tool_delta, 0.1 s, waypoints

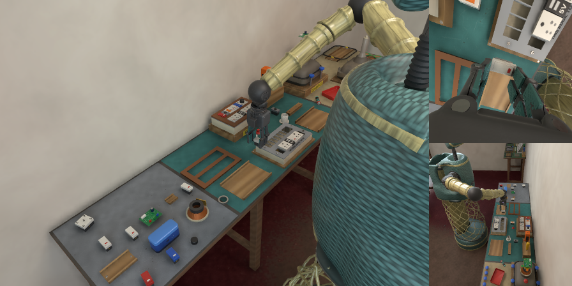R 135 809 1066, -1 100 2, 76 2 -65, 45. Camera 933, -3 61 79, 100 6 0

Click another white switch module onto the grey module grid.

R554556506499500494490
